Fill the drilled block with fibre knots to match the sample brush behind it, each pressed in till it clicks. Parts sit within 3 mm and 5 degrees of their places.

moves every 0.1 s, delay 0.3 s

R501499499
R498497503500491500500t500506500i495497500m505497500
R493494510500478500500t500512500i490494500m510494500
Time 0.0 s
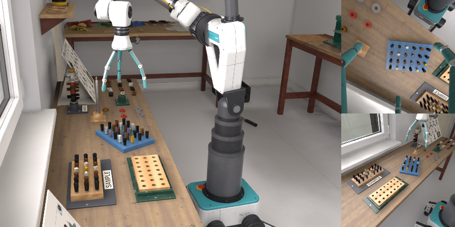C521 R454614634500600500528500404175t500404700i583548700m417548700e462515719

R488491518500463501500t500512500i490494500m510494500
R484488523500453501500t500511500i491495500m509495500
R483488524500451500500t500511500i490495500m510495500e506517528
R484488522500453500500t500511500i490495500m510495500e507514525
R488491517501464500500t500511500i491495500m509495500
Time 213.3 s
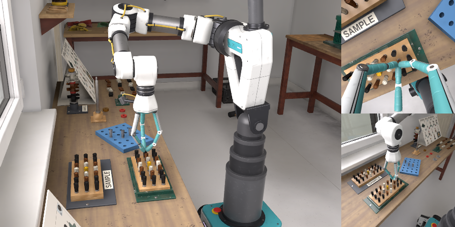C521 R483649558499600500570500571001t500493700i506504698m494504698e458548638

R501518500
R500519500
hold
R500517501
hold
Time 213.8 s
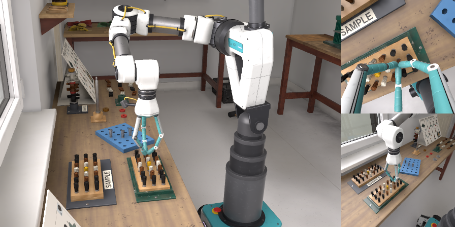C521 R483652557499600499570501571001t500494699i507504697m495504697e457550637

hold
R501505501
R501494501
R503489501
R507487501
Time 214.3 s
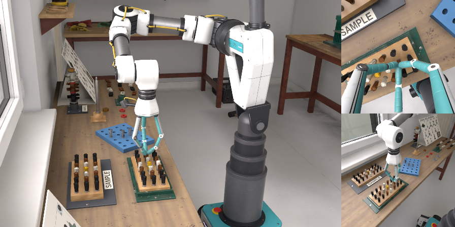C521 R483652557499600500570501571001t500494699i506504697m495504697e458550637

R518489503
R526495505e501494498
R523501504e500497498
R514506502
R505511501
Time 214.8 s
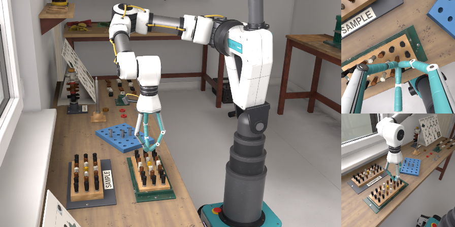C521 R487649559500600500570500571001t500493700i506504698m494504698e458548637

R502514500
R501516500
R501518499
R500519500
hold
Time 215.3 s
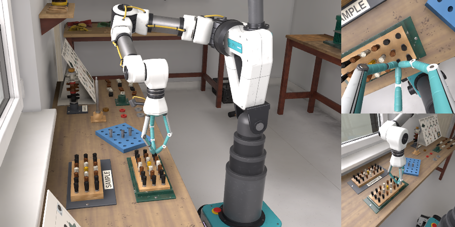C521 R491652559500600500570500571001t500493700i507503698m495504698e458549636

R501517500
hold
hold
R501505500
R501494500
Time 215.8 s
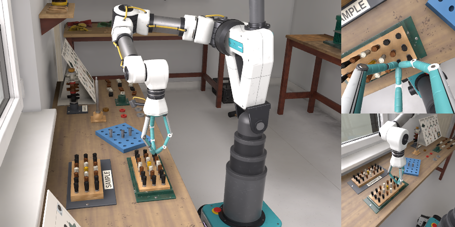C521 R490652559499600500570501571001t500494699i507504697m495504697e458549636

R502489498
R503487495
R506489484
R507495475
R506502477e502500477
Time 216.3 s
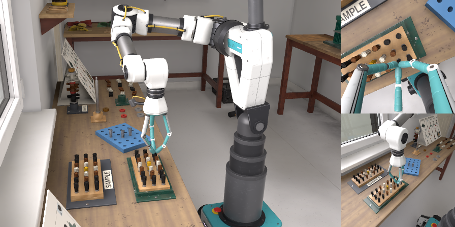C521 R491650559500600500570500571001t500493700i506504698m495504698e458548635

R504506486e501503487
R502510496
R501513499
R501517500
R501518500
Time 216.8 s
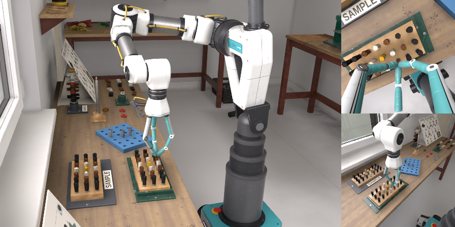C521 R492650552500600500570500571001t500493700i506504698m495504698e458548628

R501518500
hold
hold
hold
R501505501
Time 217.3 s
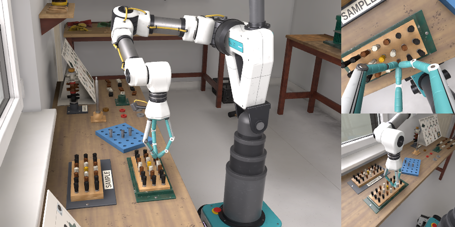C521 R492652552499600499570501571001t500494699i507504697m495505697e458550628

R501494501
R499489500
R496487499
R486489497
R476495495
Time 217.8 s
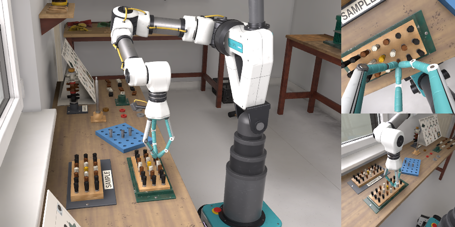C521 R492651552500600500570500571001t500493700i506504698m495504698e458549628

R478502495
R488506497
R498510499
R501513500
R501517499e499508497
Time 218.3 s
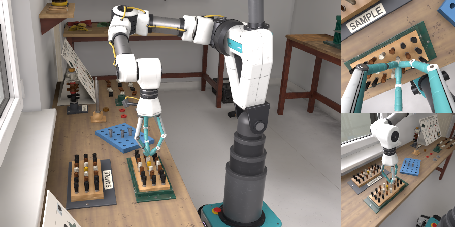C521 R485650550500600500570500571001t500493700i506504698m495504698e458549630

R500518499
R500519500
hold
hold
R501505501
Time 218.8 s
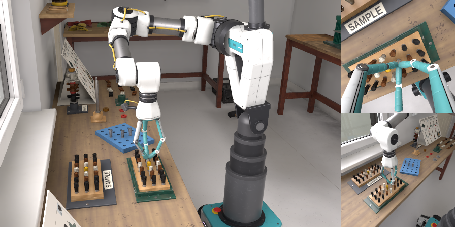C521 R485652550499600499570501571000t500495698i506504697m495505697e458550629

R501494501
R499489500
R496487499
R486489496
R476495494
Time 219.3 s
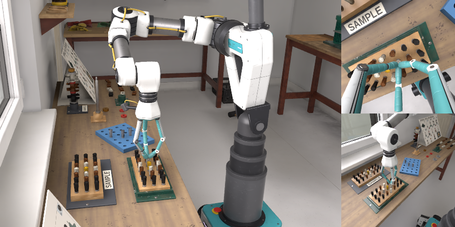C521 R484651550500600500570500571001t500493700i506504698m495504698e458550630

R478501495
R488506497
R498510499
R501513499
R502517499
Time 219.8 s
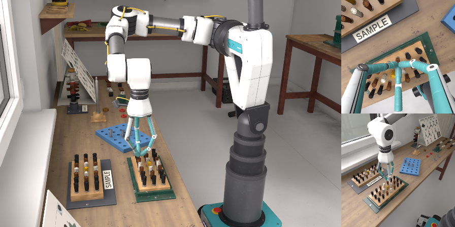C521 R477650549500600500570500571001t500493700i506504698m495504698e458550631

R501518500
R501518501
hold
Ri499499500
hold
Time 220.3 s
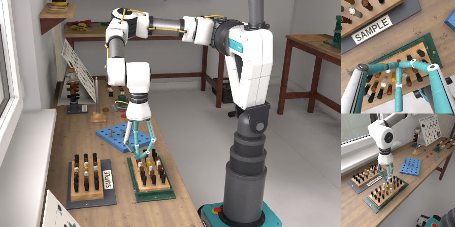C521 R477652548499600499570501571001t500495698i507505698m496505697e458552630

hold
R502505501
R502494501e501493501
R502489499e501491502
R503486495
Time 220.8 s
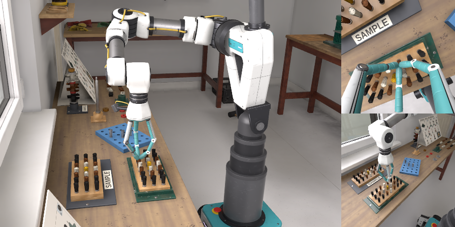C521 R477652548499600499570501571001t500495698i507505698m496505697e458552630

R506489484
R507495474
R506502476
R504506486
R502510496
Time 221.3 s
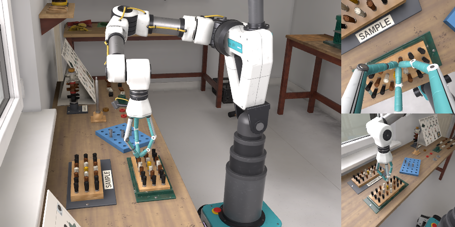C521 R478649544500600500570500571001t500493700i507504698m495504698e458550626

R501513500
R501516500
R501518499
R501518500
hold
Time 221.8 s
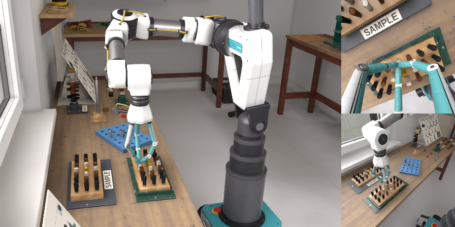C521 R479652541500600500570500571001t500493700i507504698m495504698e459552623

Rt500499501
hold
hold
R501505501m500500501
R501494501
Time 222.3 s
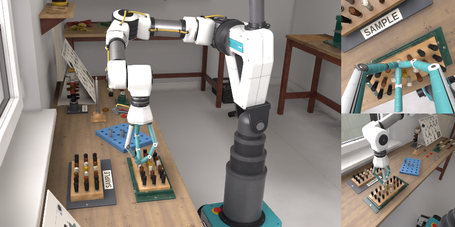C521 R479652540500600499570501571001t500494699i507504697m495504697e459553622

R503489501
R507486501
R518489504
R527495506
R524502505
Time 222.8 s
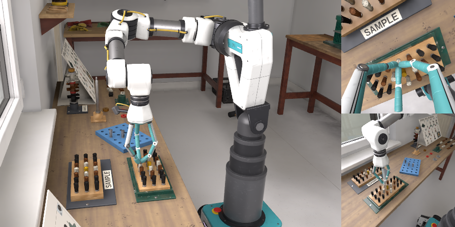C521 R479650541500600500570500571002t500493700i507504698m495504698e459551623

R515506502
R505510501
R501513500e500506497
R500516500
R501518500
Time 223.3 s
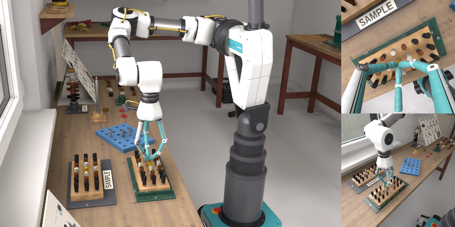C521 R486650542500600500570500571002t500493700i507504698m495504698e459551622

R501519500
hold
hold
hold
R501505501
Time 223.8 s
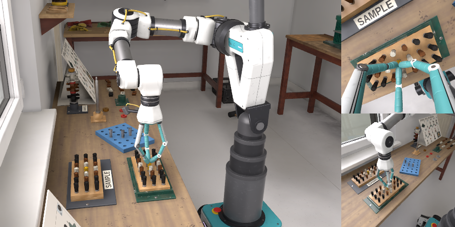C521 R486652542499600499570501571001t500494699i507505697m495505697e459551622

R501494501
R503489501
R507487501
R517489503
R526495505
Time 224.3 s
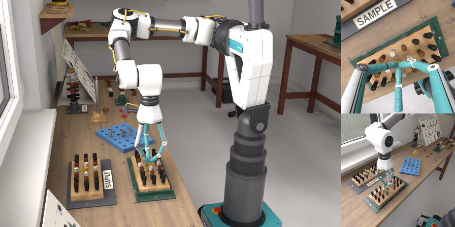C521 R486651543500600500570500571002t500493700i507504698m495504698e459551622

R523502505
R514506503
R505510501
R502513500
R501516499
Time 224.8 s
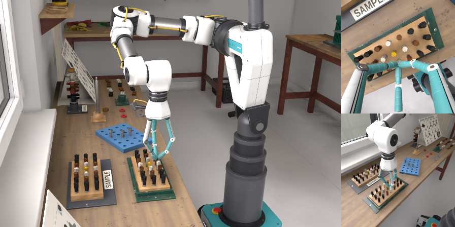C521 R493650544499600500570500571002t500493700i507504698m495504698e459549621

R501518499
R501518500
hold
R500516500
hold
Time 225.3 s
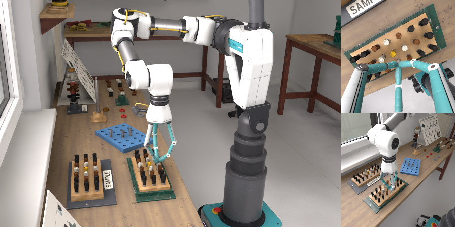C521 R494652544500600500570501571002t500493699i508504697m496504696e459551620

hold
R500504500m500500501
R500493500e500493503
R501488498
R503486494
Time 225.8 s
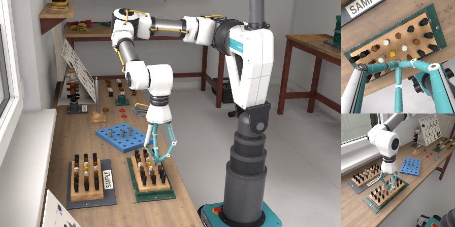C521 R494652544500600500570501571001t500493699i507504697m495504696e459551620

R507489484
R508495475
R506501477
R504506486
R502510496
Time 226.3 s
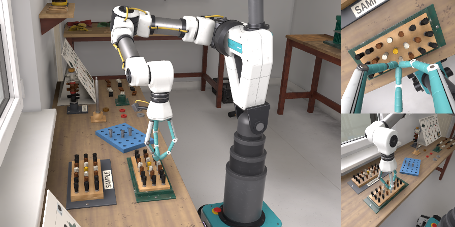C521 R495649540500600500570500571002t500493700i507504698m495504697e460549617

R501514500
R501517500
R501518500
R501518500
hold
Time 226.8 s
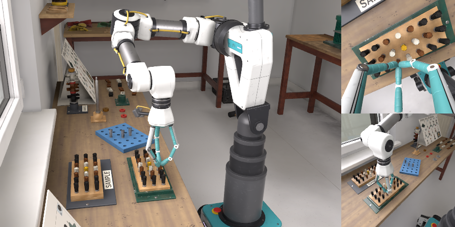C521 R496652536500600500570500571001t500493700i507504698m495504697e461551613

hold
R501505501
R501494501
R500489500
R496486499
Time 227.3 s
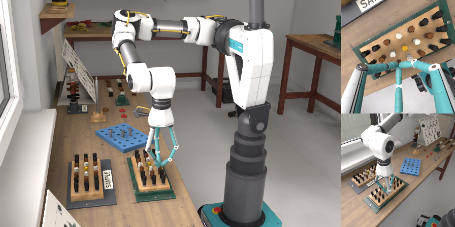C521 R495652536499600499570501571001t500494699i507505697m495505696e461552613

R485489497
R475495495
R478502495
R488506497
R498510499
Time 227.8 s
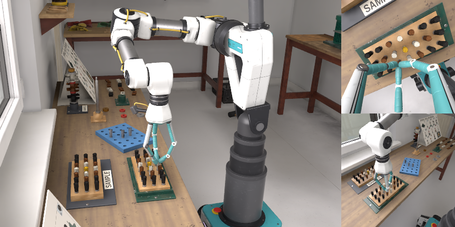C521 R491649536500600500570500571002t500493700i507504698m495504697e461550615

R501513499
R501517499
R501518499e500509497
R502518501
hold
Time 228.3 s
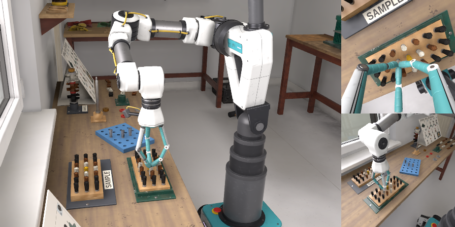C521 R488652535500600500570500571001t500494699i507504698m495504697e460552615

hold
hold
R502504501
R501493500
R500488500
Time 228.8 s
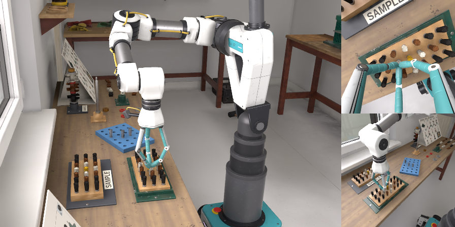C521 R488652535499600499571501571001t500495698i507505697m495505696e460552614

R497486499
R486489497
R476495494
R478502495
R488506497
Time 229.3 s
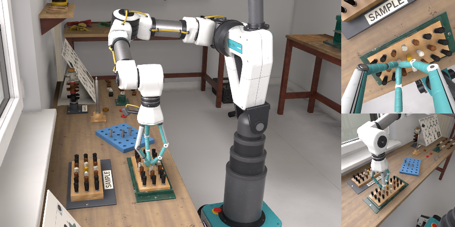C521 R486649534500600500570500571001t500493700i507504698m495504697e460550615

R498510499
R501513499
R501517499
R501518500
R501519500
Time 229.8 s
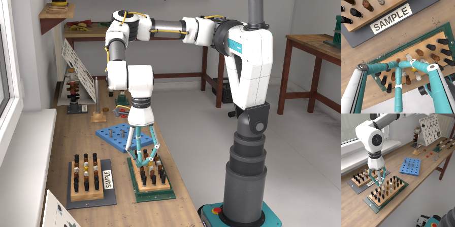C521 R480652533500600500570500571001t500493700i507504698m495504697e460553616

hold
Rt500499501
hold
hold
R501504500
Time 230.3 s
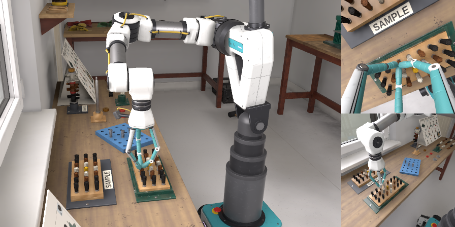C521 R480653533499600500570501571001t500493699i506504696m495505696e460554615

R501493500
R502488498
R503486495
R506489485
R507495476
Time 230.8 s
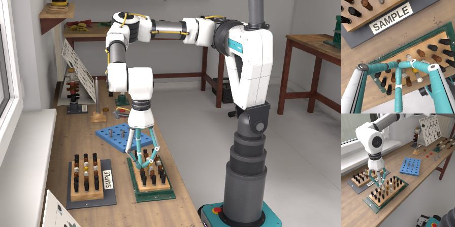C521 R480651533500600500570500571002t500492700i507504698m495504697e460553615

R507502478
R504506487
R502510496e501505496
R501513499e500507499
R501517500e500508498
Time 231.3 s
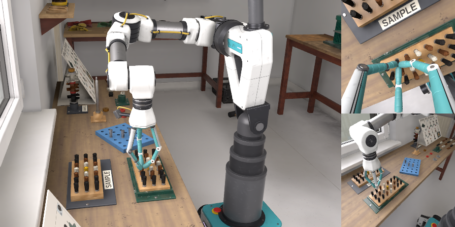C521 R482650526500600500570500571002t500492700i507504698m495504697e462553609

R502518500
R501518500
R501517500
hold
hold
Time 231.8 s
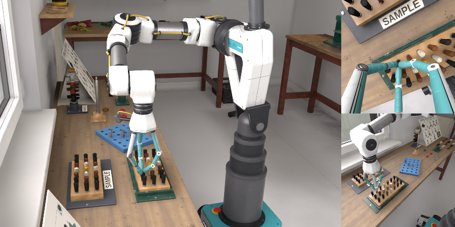C521 R482653526499600499571501571002t500492700i507504697m495504695e462554608

Rt500501500
R501513500
R501503500
R501492500
R503487500
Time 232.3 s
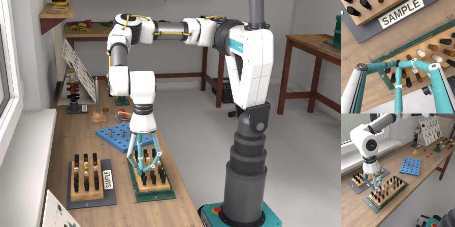C521 R482653526500600500570500571004t500489701i508503696m496503694e462554608

R507485501
R518488504t500500501
R527495506t500499500
R524501505
R515506503
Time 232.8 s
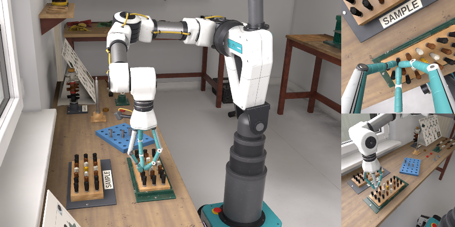C521 R484649526500600500570500571003t500490701i507504698m495504697e462552609

R505510501
R502514500
R501517499
R501519499
R501519500i500501501m500502501
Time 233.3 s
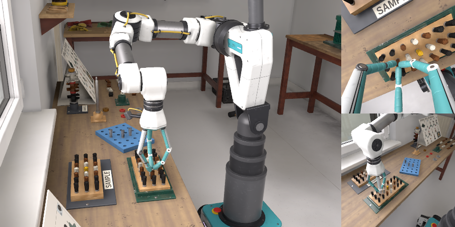C521 R490652528500600500570500571004t500489701i507504698m495504697e462552608

R500517500i499501501m500501501
Rt500501500
hold
Rt500500501
R500513500i498501502
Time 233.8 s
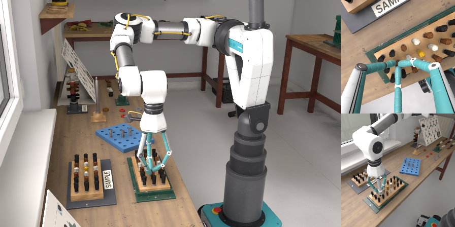C521 R490653528500600500570501571004t500488702i509501695m496502693e462554607

R501503500
R501492500
R502487500
R502485500t500500501
R502488500t500499500
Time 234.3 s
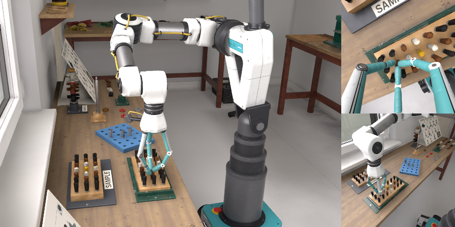C521 R490653528500600500570500571004t500487703i508501696m496502695e463553607

Rt500499500
hold
hold
Rt500505498i496500501m502498501
hold
